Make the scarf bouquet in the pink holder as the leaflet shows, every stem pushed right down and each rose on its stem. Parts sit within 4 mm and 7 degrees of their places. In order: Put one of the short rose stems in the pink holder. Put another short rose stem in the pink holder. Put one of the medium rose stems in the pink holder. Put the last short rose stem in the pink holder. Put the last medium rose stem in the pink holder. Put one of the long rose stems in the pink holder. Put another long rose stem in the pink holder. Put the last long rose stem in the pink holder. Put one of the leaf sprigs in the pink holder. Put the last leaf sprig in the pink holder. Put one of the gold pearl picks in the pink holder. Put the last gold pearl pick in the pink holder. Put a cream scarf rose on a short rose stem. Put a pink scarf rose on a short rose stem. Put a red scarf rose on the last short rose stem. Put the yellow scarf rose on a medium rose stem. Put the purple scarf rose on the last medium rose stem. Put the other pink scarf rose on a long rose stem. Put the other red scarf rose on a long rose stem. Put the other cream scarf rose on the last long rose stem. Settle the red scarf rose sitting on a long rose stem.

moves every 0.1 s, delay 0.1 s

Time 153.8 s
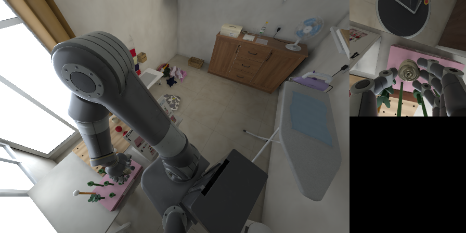C555 R426689285500600498471498404052t500464676i530531678m500539678r470524676e466531299

Rt500491500i500511500m500508500r500516501
Rt500482500i500518500m500515500r500523502
Rt500480499i500516500m500512500r500527501
Rt500483499m500505500r500515501
Rt500488499m500499500r500505500
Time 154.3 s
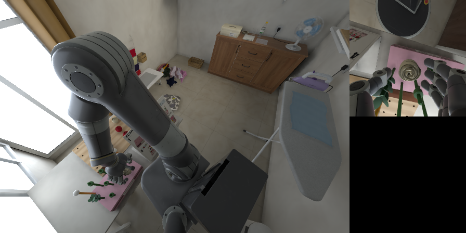C555 R426690285500600498471498404085t500445676i530549678m500552678r470551678e466531299

Rt500499500
Rt500505501
hold
Rt500505500
hold
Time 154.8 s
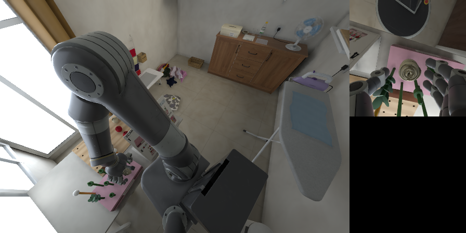C555 R426690285500600498471498404082t500446676i530550678m500551678r470551678e466531299

hold
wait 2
R500499500
hold
R500495500
R500490500
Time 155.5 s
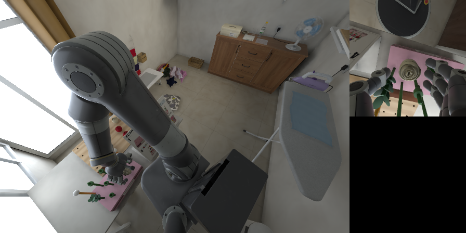C555 R426689285500600498471498404081t500447676i530550678m500551678r470551678e467530299

R501479500
R501467500
R500457501
R499451502
R494451507
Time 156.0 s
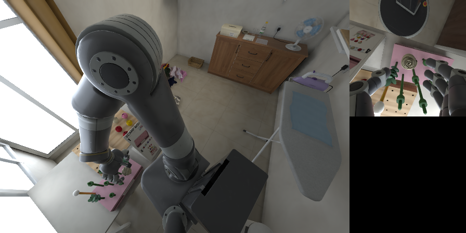C555 R426669285499600499471498404080t500447676i530550678m500551678r470551678e487523291

R486455514500501499500
R478467524
R471482534500501499500
R467496540500502499500
R466505541500502500500
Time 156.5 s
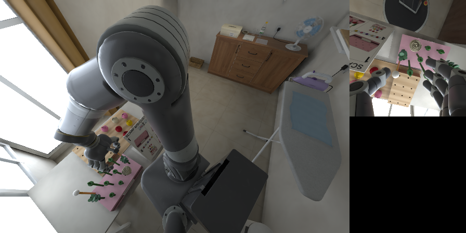C555 R413655299500600499469499405080t500447676i530550678m500551678r470551678e489522293

R467511539501502500500
R468515538501503500500
R468518538501503501500
R468518537501502501500
R469518537501502501500
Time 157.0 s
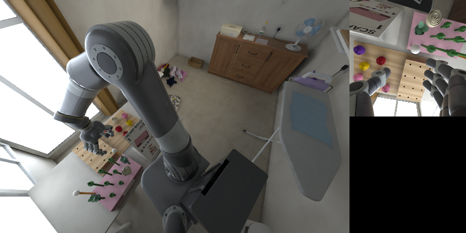C555 R395663320501600499465499406080t500447676i530550678m500551678r470551678e472532312

R469518538501503501500
R468518538501503501500
R468518537501503501500
R468518537501503501500
R468519538
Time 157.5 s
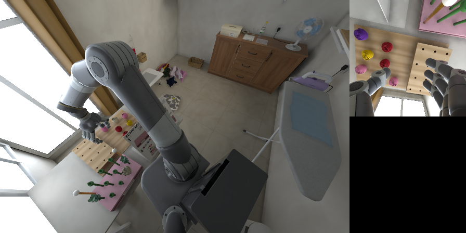C555 R377673341501600499460499408080t500447676i530550678m500551678r470551678e457547326

R468520537501502501500
R469521536501503501500
R470523535501502501500
R471526535501502501500
R473531532
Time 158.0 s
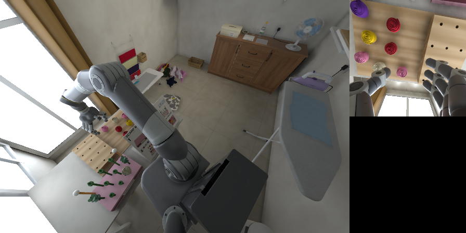C555 R361685361501600499456500410080t500447676i530550678m500551678r470551678e442568335

R476536528502501501500
R482537520
R490535510
R496526505
R499515501
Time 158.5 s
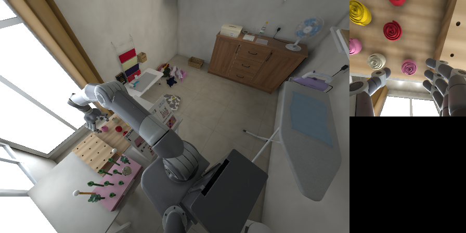C555 R353704370501600500455501411080t500447676i530550678m500551678r470551678e434589339

R499507500500500501500
R500503499
hold
hold
hold
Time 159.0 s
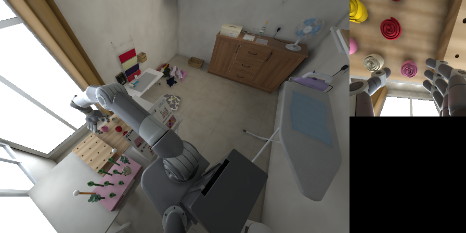C555 R353706370500600500455500411080t500447676i530550678m500551678r470551678e434589339

R499501500t500501500i500499500
R497507501t500509500i500491500m500491500r500491500
R494514501t500512500i500488500m500488500r500488500
R493518500t500512500i500488500m500488500r500488500
R494519500t500512500i500488500m500488500r500488500
